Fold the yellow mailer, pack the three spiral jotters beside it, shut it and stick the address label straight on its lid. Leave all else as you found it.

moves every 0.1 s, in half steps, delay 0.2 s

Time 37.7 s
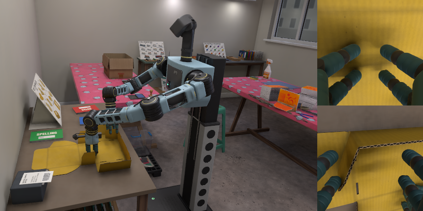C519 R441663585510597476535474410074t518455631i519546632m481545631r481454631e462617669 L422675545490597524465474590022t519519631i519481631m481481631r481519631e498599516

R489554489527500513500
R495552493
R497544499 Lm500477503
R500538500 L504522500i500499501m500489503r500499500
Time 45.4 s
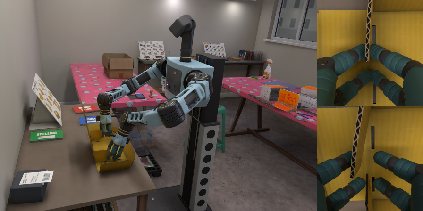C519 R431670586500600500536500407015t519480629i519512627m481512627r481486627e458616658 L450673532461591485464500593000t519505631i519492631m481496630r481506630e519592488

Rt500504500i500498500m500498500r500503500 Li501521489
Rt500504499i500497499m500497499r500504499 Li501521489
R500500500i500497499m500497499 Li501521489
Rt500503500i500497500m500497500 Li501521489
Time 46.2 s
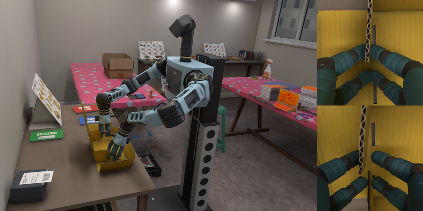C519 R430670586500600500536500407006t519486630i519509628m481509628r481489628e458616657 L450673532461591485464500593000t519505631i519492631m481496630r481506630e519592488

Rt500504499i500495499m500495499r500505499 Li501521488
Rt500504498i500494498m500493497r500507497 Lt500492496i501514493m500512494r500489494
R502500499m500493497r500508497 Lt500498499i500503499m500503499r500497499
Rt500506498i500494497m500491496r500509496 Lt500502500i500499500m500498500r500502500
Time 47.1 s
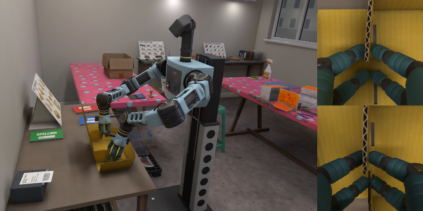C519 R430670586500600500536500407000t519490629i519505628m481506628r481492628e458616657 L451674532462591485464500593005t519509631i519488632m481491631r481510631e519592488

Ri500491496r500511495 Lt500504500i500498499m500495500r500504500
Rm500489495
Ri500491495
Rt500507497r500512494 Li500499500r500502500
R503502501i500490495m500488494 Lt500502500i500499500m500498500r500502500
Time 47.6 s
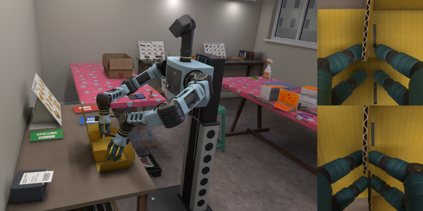C519 R430670585500600500536500407000t519490629i519504628m481506628r481492629e458616657 L450674531462591485464500593012t519513631i519486631m481487631r481513631e519592488

R503506501r500513494
R502512499t500508497m500487494
R502522499
R501530497
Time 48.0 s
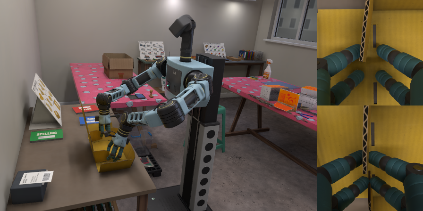C519 R430670586500600500536500407000t519490629i519504628m481506628r481492629e458616657 L450674531462591485464500593015t519515631i519485631m481484631r481515631e519592488

R499538498
R499542498
R499542496
R501538497
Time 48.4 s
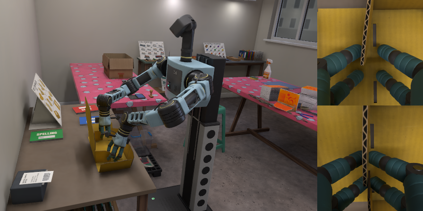C519 R430672585500600500536500407000t519490629i519504628m481506628r481492629e459616656 L451673532462591485464500593016t519516631i519484631m481484631r481516631e519592489

R504530500
hold
hold
hold
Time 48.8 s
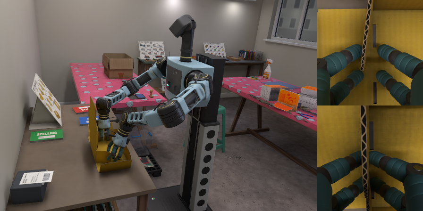C519 R429676585499600500536500407000t519490629i519504628m481505628r481492628e459617655 L451673532462591485464500593016t519516631i519484631m481484631r481516631e519592489

hold
hold
L501498502
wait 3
R505508502t500511495i500486492m500485492r500517492 L500482500508500499500t500503500i500496500m500497500r500504500
R505498502t500519489i500475482m500474482r500528482 L500460500516502496500t500506500i500493500m500494500r500506500
R504496500t500521487i500472478m500471478r500531478 L509432501526504494500i500494500r500506500
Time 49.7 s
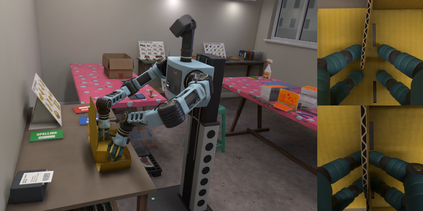C519 R429676585499600500536500407000t519490629i519504628m481505628r481492628e459617655 L451673532462591485464500593016t519516631i519484631m481484631r481516631e519592489

Ri500472478m500470478 L521412505533506492500t500506500i500494500m500494500r500506500
Rr500531478 L544408509540506491500i500496500m500495500r500505500
Ri500472479 L564418510541506491500t500506500i500494500m500494500r500506500
L582444514543506488500
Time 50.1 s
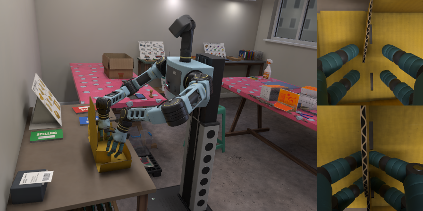C519 R430676584500600500536500407000t519491628i519504627m481505628r481492628e459617655 L452664532464593497466490593028t519522631i519478631m481478631r481522631e524588484

L592470516543506488500t500506500i500494500m500494500r500506500
L598492521544506487500
L596506521543506488500t500505500i500494500m500494500r500506500
L577522516539506489500
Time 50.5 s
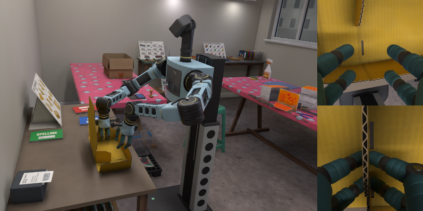C519 R430676584500600500536500407000t519491628i519504627m481505628r481492628e459617655 L464653535470593521468470590039t519528631i519473631m481473631r481527631e539583477

L552536512533506492500t500505500i500494500m500494500r500506500
L529538508525504493500
L510532505519502495500t500505500i500495500m500495500r500505500
R501500502 L489520498511502496500e482506503
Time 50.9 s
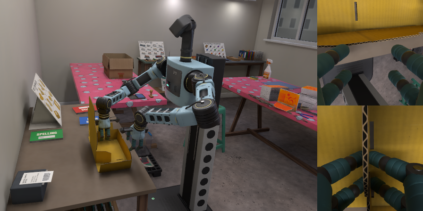C519 R430675584500600500536500407000t519491628i519504627m481505628r481492628e459617655 L478656538476587542468452582050t519533631i519467631m481467631r481533631e552584475

L469508492e469502503
L451500489
L442500488i500499500
L435498493
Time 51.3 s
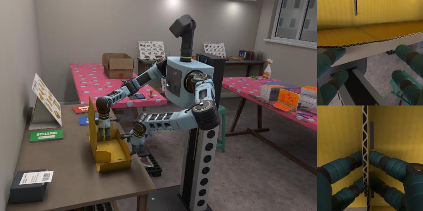C519 R430675585500600500536500407000t519491628i519504627m481505628r481492628e459617655 L477660538479584550468446578058t519537631i519463631m481463631r481537631e551586476

L430498501
L425498516
L424498531
L434498540
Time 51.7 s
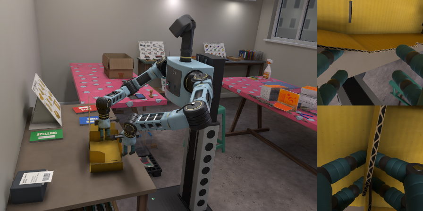C519 R430676584500600500536500407000t519491628i519504627m481505628r481492628e459617655 L466660536480584550468446578061t519538631i519461631m481463631r481537631e542587477

Rt499520489r500532477 L446498544i500504500
L462498547
L474500550i500506500
L484500553i500507500
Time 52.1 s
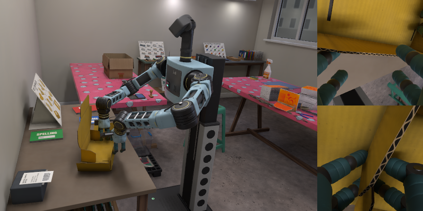C519 R430676585500600500535500406000t520491628i519504628m481505628r481491629e459617655 L455660541480584550468446578064t519538631i519458631m481463631r481537631e531589481

L490500553i500508500
L497498548i500509500e475498514
L500492540501500504500t500503500i500507501m500497500r500503500e484496508
L494464507505498509500i500508501e506486493
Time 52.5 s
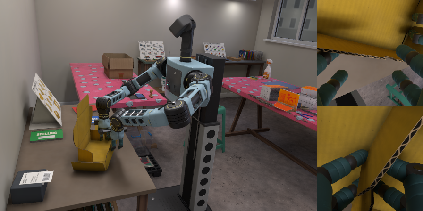C519 R429675585500600500534500406000t520491629i519504628m481504627r481491629e459617655 L451660549480584550467446578064t519538631i519457631m481463631r481537631e525590484

Ri501471478r501534476 L490436469511496513500t500505500i500506501m500494500r500506500
L503434430515494516500
L527450402515492518500t500506500i500501500m500494500r500506500
L545468389515492518500i500499500
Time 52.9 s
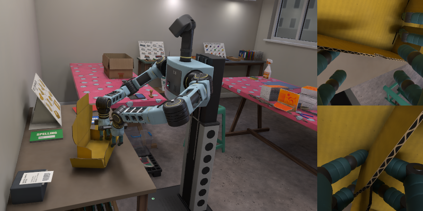C519 R429675585500600500534500406000t520491629i519504628m481504627r481491629e459617655 L450655552476583551468444576066t519541631i519458632m481460631r481540631e525588484

L556480384515492518500t500505500i500495500m500495500r500505500
L559486385515492518500t500504500i500492500m500495500r500504500
R501502502 L559494385517492517500t500504500i500491499m500495500r500505500
R501508504 L557506386517492517500t500504500i500491499m500495500r500505500
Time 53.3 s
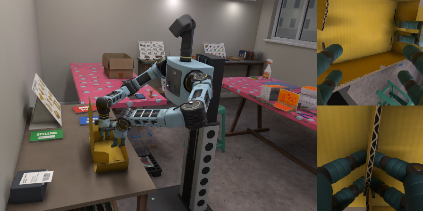C519 R430675584500600500535500406000t519491629i519504628m481504628r481492629e459617655 L455648535466575557470434569071t519546631i519459632m481455631r481546631e543587477

R501514504 L554522394515492518500t500505500i500492499m500495500r500506500
R501518502 L540552420515490518500t500505500i500494500m500495500r500505500
R501522502t499519489i501471478m501471478r501533476 L525576452515490516500t500505500i500494500m500495500r500505500
L505580492511492511500t500504500i500495500m500495500r500505500
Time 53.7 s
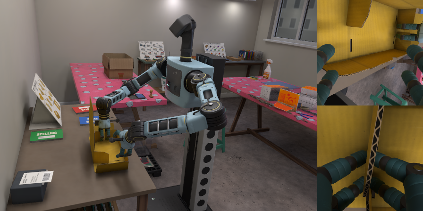C519 R430676584500600500536500407000t519491629i519504628m481504628r481492629e459617655 L464649516456565562474425561086t519551631i519449631m481449631r481551631e560586475

Rt500520487r500532477 L491576527509496507500t500504500i500494500m500493499r500505500
L481556552t500503500i500502503m500495500
L477534552i500512506m500497500
L472516532504500500500i500506503m500499500e469516503
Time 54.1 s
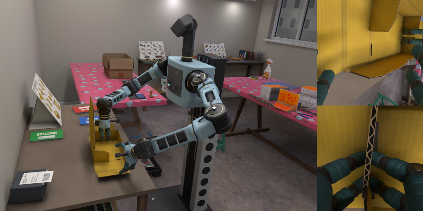C519 R430676584499600500536501407000t518491628i519504628m481504627r481491629e459617655 L467660509447558562478420556111t519557631i519430626m481444631r481557631e562590476

L460508518504500500500i500503501
L450506508i500501499
L446504504503500501500i500499499m500496499
L444502500
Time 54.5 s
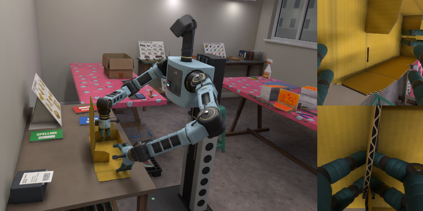C519 R430676585498600500536500407000t519491628i519504627m481504627r481492628e459617655 L463664516447555565478418553101t519559631i519442632m481444632r481559631e556594477

L444500498m500493499
L444500498m500494499
L445500502500498504500m500494499
L456492508500496506500
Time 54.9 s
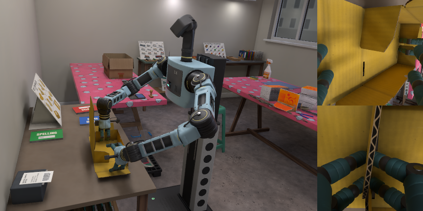C519 R430676585498600500536500407000t519491628i519504627m481504627r481492628e459617655 L454664516448555565478417552101t519559631i519442631m481443631r481559631e549596478

L471484513499492509500
L482476520501488513500m500499500
L491470521501488513500m500503501
L497476514499490509500m500504501
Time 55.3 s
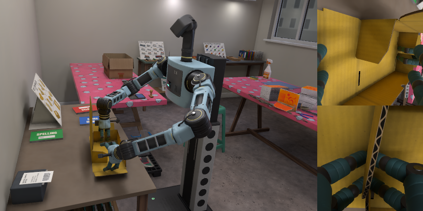C519 R430676585499600500536500407000t519491628i519504627m481504627r481492628e459617655 L448663516446555564478418552102t519559631i519441631m481437630r481559631e544597479

L498486507
L497494503501498502500
L498498501
hold
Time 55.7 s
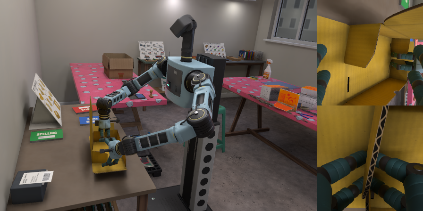C519 R430676585499600500535500407000t519491628i519504627m481504627r481492628e459617655 L446659519440552560479417551102t519559631i519441631m481440631r481559631e547596478

hold
L499490503497502497500t500497501i500504501m500504501r500496501
L498476505495506493500t500491502i500514503m500514503r500487503
L500456511492510490500t500495500i500505500m500505500r500495500
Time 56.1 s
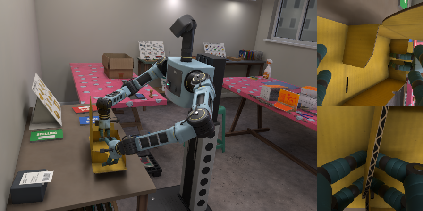C519 R430676585499600500536500407000t519491628i519504627m481504627r481492628e459617655 L446658519439552560479416551102t519559631i519441631m481440631r481559631e547596478

L506444517489512487500t500497499m500503499
L521444526487514483500t500499499i500499498m500500498r500501498
L535454536487514482500t500496500i500502499m500502499r500498499e505448490
R502506499 L550468541487514482500t500495500i500504500m500504500r500497500
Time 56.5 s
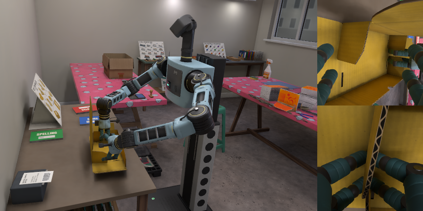C519 R430676585499600500535500407000t519491628i519504627m481504627r481492628e459617655 L447653520444557561478420555089t519553632i519448632m481448632r481552632e547591477

R502496499 L562482540485516482500t500495500i500505500m500505500r500496500
R502494499 L570496538485516484500t500496500i500505500m500505500r500495500
L576504535487516483500t500495500i500504500m500505500
L579508534487516482500t500495500i500505500m500505500r500496500
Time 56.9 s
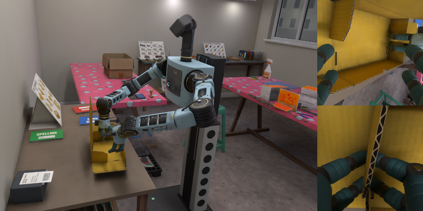C519 R430676585499600500536500407000t519491628i519504627m481504627r481492628e459617655 L454647526455567559475427563082t519548631i519450631m481450631r481550631e548583476

L581512533487516482500t500495500i500505500m500505500r500495500
R503500503 L573526528487516482500t500496500m500505500
L562540523487516482500t500495500i500505500m500505500r500495500
L542552514487514483500i500505500m500505500r500495500
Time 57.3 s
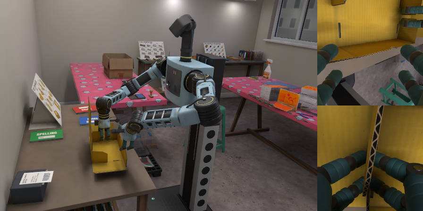C519 R430676584500600500536500407000t519491628i519504627m481504627r481492628e459617655 L467648531467575557474435571071t519543631i519456631m481456631r481546631e553581475

L524556508489512487500r500495500
L510548505492510490500t500495500i500507500m500507500r500493500
L505536502495506491500t500491499i500513499m500514499r500487499
L503522503496504495500t500501500i500501500m500499500r500499500
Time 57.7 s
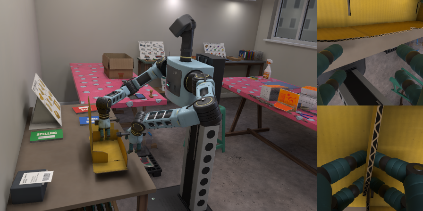C519 R430675585500600500536500407000t519491628i519504627m481504627r481492628e459617655 L476656534479582553474443578062t519538631i519461631m481461631r481540631e552582475

Li500497500m500496500
Lm500493500
Lt500502500
hold
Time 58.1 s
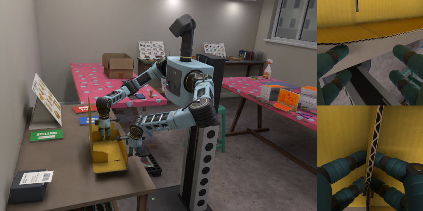C519 R430675585500600500536500407000t519491628i519504627m481504627r481492628e459617655 L476661534484584552475446580054t519536631i519466631m481465631r481535631e548583476

L501498502
hold
hold
L501498504
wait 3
L486498497e487496501
L471496492e474498504
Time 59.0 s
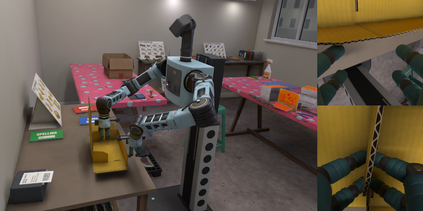C519 R430675585500600500536500407000t519491628i519504627m481504627r481492628e459617655 L476660534484584552475446580060t519538631i519462631m481462631r481537631e548583476

L453496490e460500507
L443498492e450504510
L435498497e441504514
L429498506
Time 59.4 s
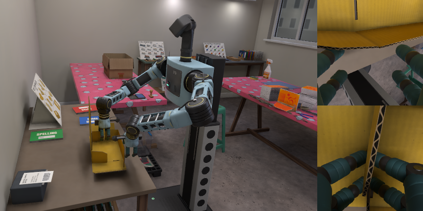C519 R430676585500600500536500407000t519491628i519504627m481504627r481492628e459617655 L471660533484584552475446580060t519538631i519462631m481462631r481537631e545583476

L427498521
L426498537i500501500
L435500544
L449500547i500502500
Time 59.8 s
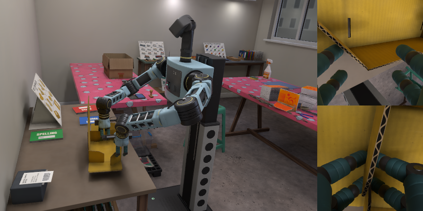C519 R430676585500600500536500407000t519491628i519504627m481504627r481492628e459617655 L459660534484584552475446580061t519538631i519461631m481462631r481537631e535584479

L467500549
L479498553
L489498556i500501500m500505501
L495498553m500507501
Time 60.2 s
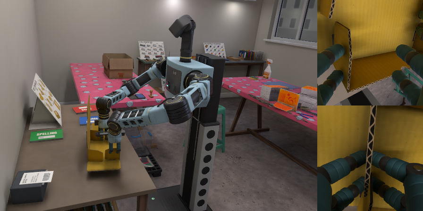C519 R430676585500600500535500406000t519491628i519504627m481504627r481491628e459617656 L451660542484584552475446580060t519538631i519462631m481457631r481537631e525585483

L501500549i500499500m500507501
L506494538t500499500i500501500m500503500r500499500
Rt500520489i500472479m500470477r500532478 L509470514503500503500t500494499i500510499m500508499r500490499
L509444479505498502500t500493499m500508499
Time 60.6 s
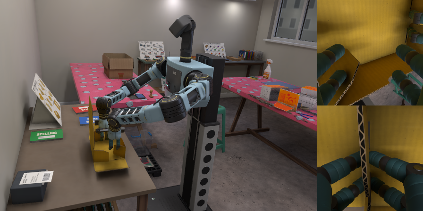C519 R430676585500600500536500407000t519491628i519504627m481504627r481492628e459617655 L449660550484584551475446580059t519538631i519462631m481461632r481537631e520585486

L510440443510498503500t500492499i500512499m500510499r500488499
L511454417510500503500t500491499i500512498m500511498r500489498
L514476401510500503500t500492499i500510498m500510498r500490498
L513488394510500503500t500491499i500510498m500511498r500489498e550502479
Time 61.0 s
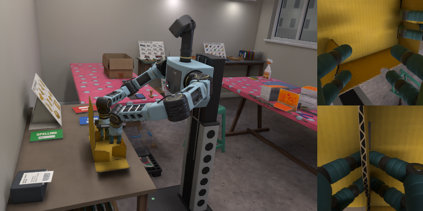C519 R430675585500600500536500407000t519491628i519504627m481504627r481492628e459617655 L451652546482582554475443578042t519530630i519473630m481469631r481527630e524583483

R500506500 L512496391510500503500t500500501i500499501m500502501r500500501
R501514502 L514500390510500503500t500500502i500496502r500504502
R501518502 L514504390509500501500t500500501i500500501m500501501r500501501
R501522502 L514506390509500501500t500497500i500499501m500501501r500501501
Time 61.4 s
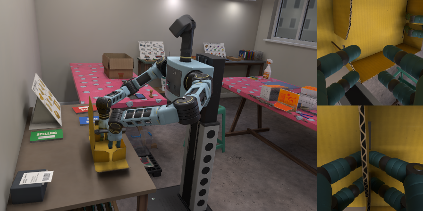C519 R430676585500600500536500407000t519491628i519504627m481504627r481492628e459617655 L453650528481579559476438575027t519523630i519480629m481478629r481519629e534583479

L515512394508498503500t500495499i500508499m500508499r500492499
R501520502m500472479 L518518397508498503500t500496501i500502501m500503501r500498501
L519526409507500502500t500495499i500507498m500507498r500493498
L517534427507500502500t500487496i500519493m500519493r500481493
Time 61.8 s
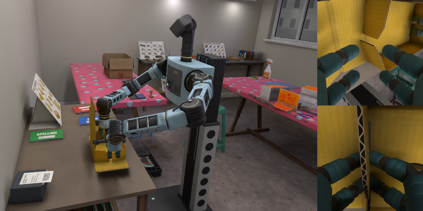C519 R430676585499600500536500407000t519491628i519504627m481504627r481492628e459617655 L455651510479575563477434571024t519521630i519481630m481480630r481519630e539585478

L513532450t500500501i500498501m500499501r500502501
L509528469t500503501
L504516483i500489504r500511504
hold
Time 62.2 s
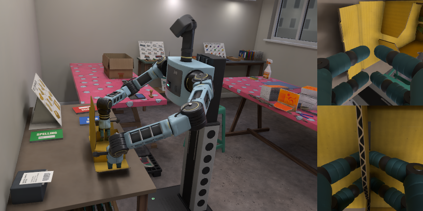C519 R430676584499600500536500407000t519491628i519504627m481504627r481492628e460617655 L458656497478572566478431568008t519514630i519490628m481489628r481510628e539589478

hold
L499500503500500500500
L499500503
hold
L501506502502498499500
L507516506504496500500
